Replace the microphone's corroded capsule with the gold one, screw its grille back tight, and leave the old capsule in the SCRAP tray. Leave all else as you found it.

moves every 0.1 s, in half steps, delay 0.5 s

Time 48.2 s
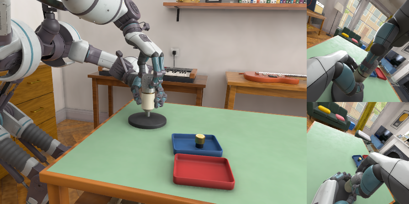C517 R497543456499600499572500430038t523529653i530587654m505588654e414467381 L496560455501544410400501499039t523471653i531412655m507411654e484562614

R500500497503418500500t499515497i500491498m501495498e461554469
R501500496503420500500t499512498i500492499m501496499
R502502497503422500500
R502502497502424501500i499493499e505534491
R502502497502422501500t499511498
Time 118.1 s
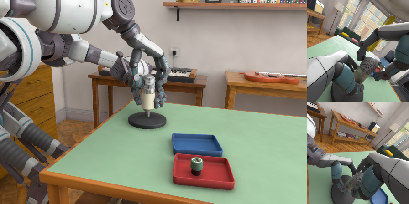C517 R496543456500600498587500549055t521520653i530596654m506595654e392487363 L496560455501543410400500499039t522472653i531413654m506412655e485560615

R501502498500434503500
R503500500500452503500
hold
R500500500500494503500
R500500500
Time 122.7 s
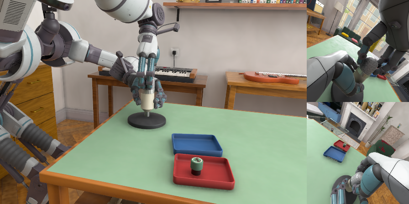C517 R497543455501600500479500402038t522530653i530588654m506588654e432458400 L496560455501543410400501499039t522472653i531414654m506412655e485560615

Rt502533489i500476493
Rt502532490i500476494
Rt502531490i500477494m501488496
Rt501516496i500488497m500494498
Rt500501500i499500500m499500500
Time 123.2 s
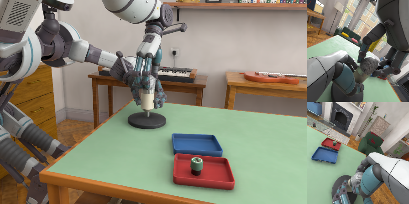C517 R497543455501600500457500410037t522530653i529588654m505588654e435460402 L496560455501543410400501499039t522472653i531414654m506412655e485560615

Rt500499500i499501500
Ri499501500m500501500
R500502500500498500500i500501500
Rt500500499m501501500
R502500501500486500500t500496500i500505500m500505500
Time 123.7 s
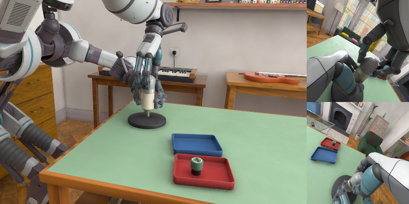C517 R497543455500600500457500410039t522529653i531588655m505588654e435460402 L496560455501543410400501499039t522472653i531414654m506412655e485560615

R502500501500468500500t499491500i500509500m500509500
R502500501500442500500m500507500e479504476
R500500500500418500500t499496500i500503500m500502500
R500500500500404500500i500498500m500498500e451514446
R500500500500398500500t500501500i500497500
R500502500501398498500t500501500
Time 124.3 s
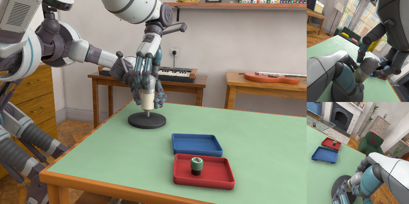C517 R497543455500600500460500408044t522526653i530591655m506591655e435460402 L496560455501543410400501499039t522472653i531414654m506412655e485560615

R500500500501398498500e419542416
R499498502501398498500
R500500500501396498500
R498502499502398497500e408576420
R500502497504400498500
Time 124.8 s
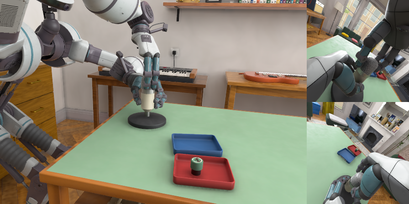C517 R497543456499600500529500404056t521520653i530596655m505595655e425462392 L496560455501543410400501499039t522472653i531414654m506412655e485561615

R500502497503406500500e422556447
R501498498503414500500
R500500500503420500500
R501502498504428498500
R501502496504436498500
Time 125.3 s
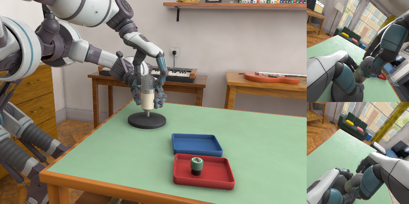C517 R497543456499600499593500463055t521520653i530596655m505595655e405475372 L496560455501543410400501499039t522472653i531414654m506412655e485560615

R502500497503458500500
hold
R502500501503496502500
hold
hold
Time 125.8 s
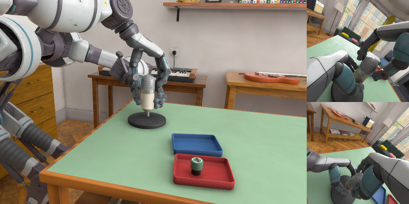C517 R496543456500600498593500536055t521520653i530596655m505595655e392486363 L496560455501543410400501499039t522472653i531414654m506412655e485560615

R501502498500502500500i500498500m500499500
Rt500504500i500495500m500495500
Ri500494500
R503502500500504500500t500504500i500494500m500495500
R503502500500524500500t500504500i500495500m500495500
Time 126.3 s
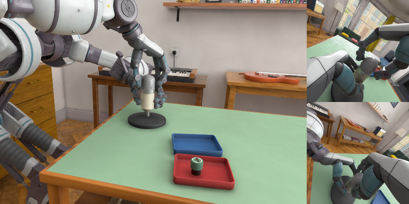C517 R496543456500600500584500554055t521520653i530596655m505595655e391488362 L496560455501543410400501499039t522472653i531414654m506412655e485560615

R502500501500544500500t500504500
R500500503500562500500t500501500m501500500
R503500502500572500500t500504499i500497499m500500499e524460521
R504502501500580500500t501506499i500495499m500499499
R504502501499584502500
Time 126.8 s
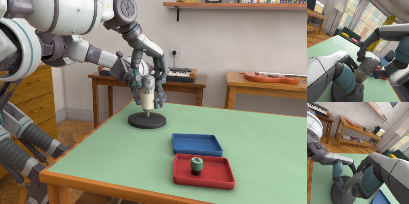C517 R496543456500600500585500552046t522524653i530590655m505590655e391488362 L496560455501543410400501499039t522472653i531414654m506412655e485560615

R504500501497586500500t501508499i499494499m500497500e563432552
R504500501497586500500
R503500500497586500500
R503500500499586502500e576440572
R502502501499586502500
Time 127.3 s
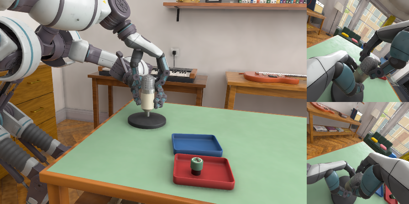C517 R497543456500600501600500501041t521525653i530587655m506588654e395480366 L496560455501543410400501499039t522472653i531414654m506412655e485560615

R503502500499586502500
R502502501498586503500e570466573
R502502501498586503500
R502502501499578504500
R502502501500566503500
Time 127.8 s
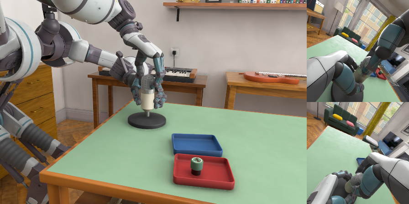C517 R497543456501600501568500427040t521526653i530586655m505587655e415462384 L496560455501543410400501499039t522472653i531414654m506412655e485560615

R502502501500542503500e527498527
hold
hold
Rt503507499m500496499
Rt503509499i500492499m500495499
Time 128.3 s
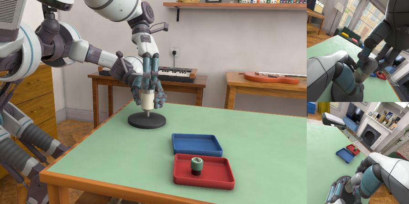C517 R497543455501600500508500400040t520527653i530587655m505588655e426456397 L496560455501543410400501499039t522472653i531414654m506412655e485560615

R500502503502504501500t504520496i500485496m501491497
R500502503502510501500t505532491i500477493m501487496
R500502503502520501500t506537489i499474492m501485495
R500500503500530503500t506537488i499474492m500484495e518508509
R500500503500536503500e523520503 L502512501502498501500
R500502503502536501500e521524499
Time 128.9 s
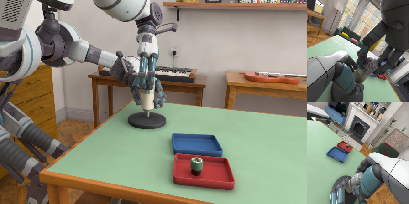C517 R497543455500600500490500401040t520527653i530587655m505588655e430456401 L496560454501543410400501499039t522472653i531414654m506412655e485560615

R500502503502528501500t506535489i498475492m501485495e516518500
R500502503502520501500t506533490i498476493e513516500
R499502504502512501500t507532490i498478493m501486495
Rt507530492i498479494
Rt508529492m500486496
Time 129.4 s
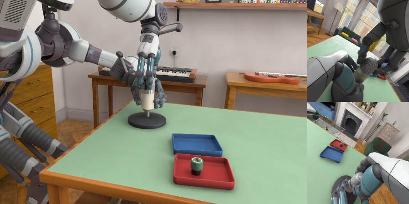C517 R497543455500600500471500404037t520528653i531586655m505587655e433457402 L496560454501543410400501499039t522472653i531414654m507412655e485560615

Ri498480494
Rt507524494i498483495m500489496
Rt502510498i499493498m500495498 Lt500465489m499514495
Rt499500500i500499500m501500500
Rt500499500i500501500
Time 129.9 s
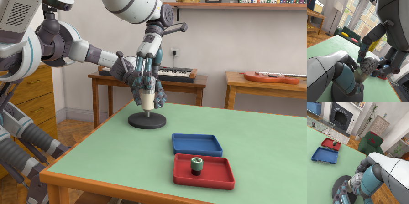C517 R498543455501600500457500410038t519528653i532585655m506588655e435460402 L496560454501544410400500500039t522472653i531414654m507412655e485560615

R498502503502500501500t500499500m500501500
Ri499500500
R500502503500498503500t500498500i500501500m500502500
R500502503500482503500t500494500i499505500m500506500
R500500503500460500500t501492500i498508499m500508499e487502485
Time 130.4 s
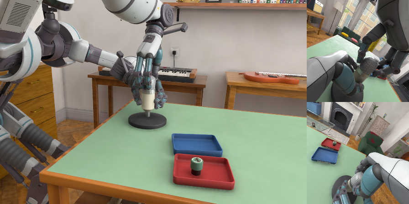C517 R498543455501600500457500410041t519527653i532587655m506589655e435460402 L496560454501544410400501500039t522472653i531413654m506412655e485560615

R502500501500436500500t502495500i498508499m500505499
R500500500500418500500t502499500i499503500m500501500e462508460
R500500503500408500500m500498500
R500500503501406498500i500498500
R500500500501406498500e433528430
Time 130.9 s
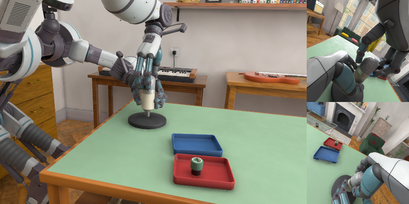C517 R498544455500600500465500406049t519523653i532591655m506594655e435460402 L496560454501543410400501499039t522472653i531414654m506412654e485560614

R500500500501406498500
R498500499501406498500
R500500500501408498500e419560421
R498500499501418498500
R500502497503432500500
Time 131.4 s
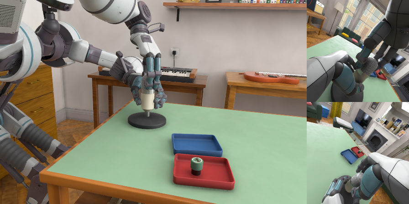C517 R497544456499600500537500407055t521520653i530595655m506595654e425462392 L496560455501543410400501499039t522472653i530414654m505412654e485561614

R500500500503456500500
hold
hold
R503502500501500498500
hold
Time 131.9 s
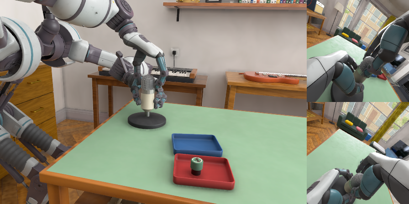C517 R497543456500600499591500460054t521520653i530595654m506595654e407473374 L496560455502543410400501499039t522473653i530414654m505412654e485561615

hold
hold
Rt500504500i500496500m500496500
R503502500502502501500t500507500
R501502498502506501500t500504500i500496500m500496500
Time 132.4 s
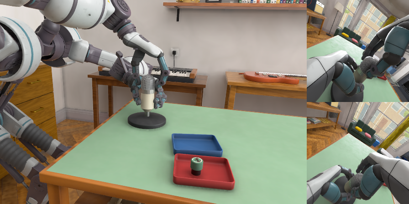C517 R497543456500600500596499472054t521520653i530595654m506595654e402477370 L496560455502543410400501499039t522473653i530414654m505412654e485561614

R503502500500524500500t500499500i500496500m500496500
R503502500500544500500i500496500m500496500e539474528
R504502501499558502500i500496500m500496500
R506502499499566502500t500504500i500499500m500501500
R503500500499568502500t501508500i500498500m499500500
R503500500499570502500t500503500i500499500m500499500
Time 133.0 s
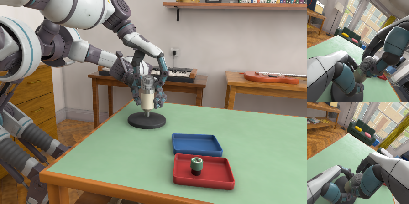C517 R497543456500600500596500471047t521524653i530591654m506592654e402477370 L496560455502543410400501499039t522473653i530414654m505412654e485561615

R503502500499570502500e560468557
R504502498499570502500t500504499i500496499
R504504498499570502500t501507499i500495499m500498499
R501502498499570502500e550482549
R501502498499566502500t501508499m500496499
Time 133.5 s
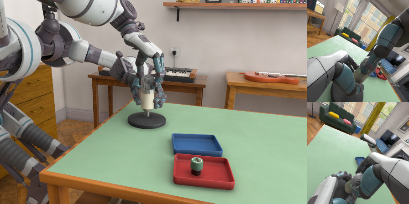C517 R497543456500600501571500429043t521524653i530587654m506589654e414468380 L496560455502543410400501499039t522473653i530414654m505412654e485560615

R501502498499558502500i499495499
R500502500499536502500t502507499
Rm500495499
hold
hold
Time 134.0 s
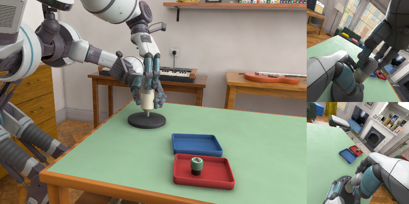C517 R498543456501600501517501401040t521526653i530586654m506588654e427462393 L496560455501543410400501499039t522473653i530414654m505412654e485560615

R497500500500504503500t502515497i499490498m500492498
R497500500500512503500t503528493i499482495m500488496e508506503
R497500500500522500500t504536489i499477493m500485495
R497500500500532500500i499477493
R496500502502536501500m501485495
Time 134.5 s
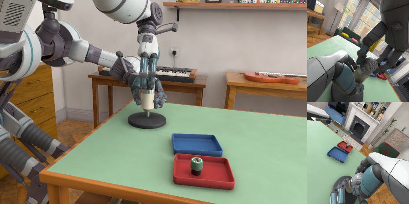C517 R498543455501600500490500401039t521527653i530585654m506588654e431460398 L496560455501543410400501499039t522473653i530414654m505412654e485560615

R496500502502536501500t507535489
R494500501502528501500t510535489i497479493
R493500502500520503500t511534490i497480494e509506505
R492500504500512503500t513533490i497481494
Rt513531491i497482494m500486496
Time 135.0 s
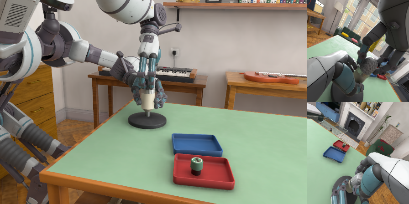C517 R498543455501600500477500403037t519528653i532584654m505588654e433461399 L496560455501543410400501499039t522472653i531414654m505412654e485560615

R496500502500504500500t512530491m500487496
Rt512529492i496482494m500488496
Rt509522495i498487496m500491497 Lt500474493i499520494m501511497
Rt503508499i499495499m500497499 Lt500491498i500507498m500504499
R496500502502500501500t499500500i501500500m500501500 L498508503t500501500i499500500m499500500
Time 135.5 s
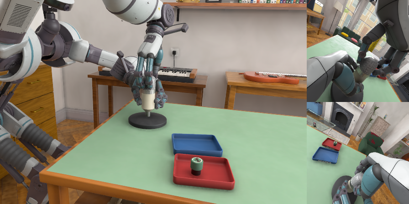C517 R498543455500600500458500409037t516528653i533584654m506588654e435461401 L496560454500543410400501500039t521472652i531413654m505411655e485560615

Li499500500m499500500
R499500502500498500500t499500500i500501500m500501500 L499504502t499501500i499500500m499500500
R499500502500494500500t500500499m500501500 L499500502t499501500
R499496502500492500500t500498500i500502500m500503500 Lt500503500i500498500m500497500
R500482500501492498500t501494500i499507500m500507500 L497496500t500507500i500494499m501494499
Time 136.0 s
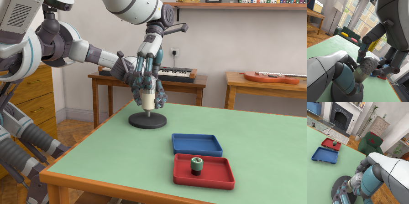C517 R498543455500600499457499410038t518527653i532585654m506587654e435461402 L496560454500544410400500500040t521471652i531413655m506410655e485560615

R500464500501492498500t503491500i498512500m500510500 L499494502t500510500i500489499m501490499
R497440500500488500500t503491500i498513500m500511500 L499488514t500511501i499488500m501490500e500484516
R494422501500486500500t502492500i498510500m500510500e464450510 L501480531m500493500e495476532
R492412501500484500500t501495500m500505500 L501466551m500497500e491468551
R488414503500484500500 L498456564e485464564
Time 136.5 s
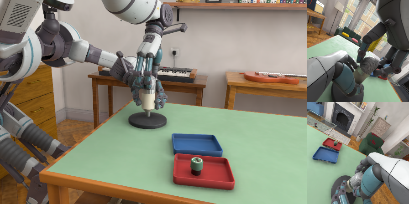C517 R498543455500600500461499408043t518525653i533587655m506589654e435461401 L496561455501544410400500499045t521474653i531410655m505408655e485560615

R488434503500486500500 L499454570e482460572
R494456501500490500500 L500456568e479458572
R498480499 L501466554e480466558
L502476537e485476539
R500500500 L499486517
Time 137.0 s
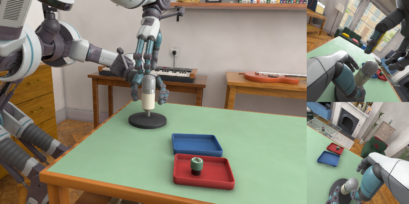C517 R497528455500600500470500404069t520514653i530602655m506603654e428452402 L496557460501544410400500498070t521487653i530397655m506397655e484556620

R500502500
hold
hold
hold
hold
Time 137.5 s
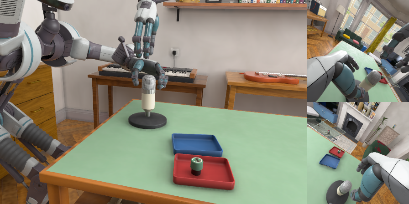C517 R495517456500600500478500403070t521513653i530603655m506604654e423448402 L496547475502544410400500498070t521487653i530397655m506397654e479548635

hold
R499498502
hold
hold
hold
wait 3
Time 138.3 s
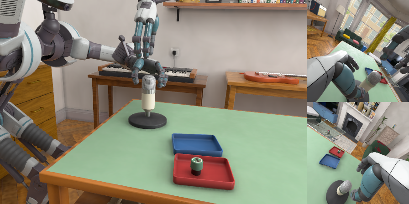C517 R495517456500600500478500403070t521513653i530603655m506604654e423448402 L496546476501544410400500499070t521487653i530397655m506397654e479547636

hold
hold
hold
hold
hold
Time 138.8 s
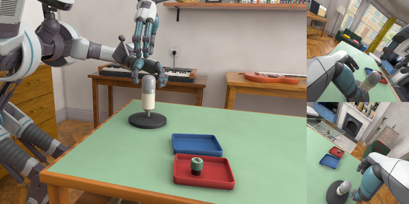C517 R495517456500600500478500403070t521513653i530603655m506604654e423448402 L496546476501544410400500499070t521487653i530397655m506397654e479547636

hold
hold
hold
hold
hold
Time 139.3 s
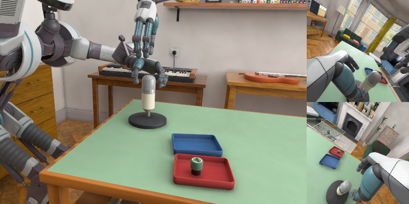C517 R495517456500600500478500403070t521513653i530603655m506604654e423448402 L496546476501544410400500499070t521487653i530397655m506397654e479547636

done
